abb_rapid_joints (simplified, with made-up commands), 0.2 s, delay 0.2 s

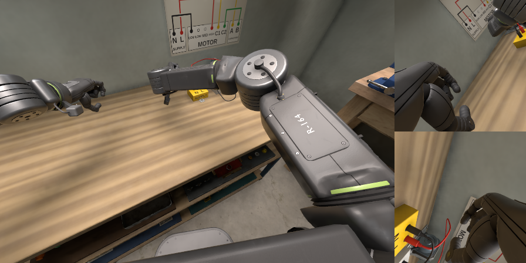R joints 101 -1 -117 63 -143 70 -152, 716 -28 127, 51 -76 -40, 83 56 0, 14, tips 14 21 90, 14 58 91, 5 36 63, -8 34 56, -18 33 50. L joints 126 73 -120 126 53 -43 58, 531 239 165, 38 -10 -92, -89 24 -39, 14, tips 14 -21 90, 15 -58 92, 5 -37 63, -8 -33 55, -18 -33 50. Torso joints 585. Base. Head -8 50. Camera 130 -9 451, 63 -9 -77, -14 -99 0
T_ROB_R: MoveAbsJ [101.1,-1.4,-116.8,62.7,-142.7,69.9,-152.3], v10, fine, tool0;
T_ROB_R: g_MoveTo 14.0;
T_ROB_R: Set_thumb [14.3,20.6,90.4];
T_ROB_R: Set_index [14.3,58.0,91.0];
T_ROB_R: Set_middle [5.0,36.5,62.5];
T_ROB_R: Set_ring [-8.2,33.9,55.8];
T_ROB_R: Set_little [-18.3,33.2,50.1];
T_ROB_L: MoveAbsJ [125.7,72.9,-120.3,126.3,53.2,-43.4,57.6], v10, fine, tool0;
T_ROB_L: g_MoveTo 13.6;
T_ROB_L: Set_thumb [14.1,-21.2,90.4];
T_ROB_L: Set_index [14.6,-57.9,91.8];
T_ROB_L: Set_middle [4.7,-36.9,62.5];
T_ROB_L: Set_ring [-8.4,-33.4,55.0];
T_ROB_L: Set_little [-18.1,-33.3,49.8];
Set_torso [584.9];
Set_base [0.0,0.0,0.0];
Set_head [-7.9,50.0];

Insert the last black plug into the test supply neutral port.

T_ROB_R: MoveAbsJ [105.1,3.9,-116.0,71.2,-140.0,69.9,-146.5], v200, fine, tool0;
T_ROB_R: g_MoveTo 14.3;
T_ROB_R: Set_thumb [14.3,20.6,90.3];
T_ROB_R: Set_index [14.2,57.9,91.0];
T_ROB_R: Set_middle [4.7,36.9,62.3];
T_ROB_R: Set_ring [-8.2,33.9,55.9];
T_ROB_R: Set_little [-18.2,33.2,50.2];
T_ROB_L: MoveAbsJ [125.7,73.0,-120.3,126.3,53.2,-43.5,57.6], v10, fine, tool0;
T_ROB_L: g_MoveTo 13.7;
T_ROB_L: Set_index [14.6,-57.9,91.9];
T_ROB_L: Set_middle [4.7,-37.0,62.7];
T_ROB_L: Set_little [-17.8,-33.3,49.3];
Set_base [0.1,-0.2,0.0];
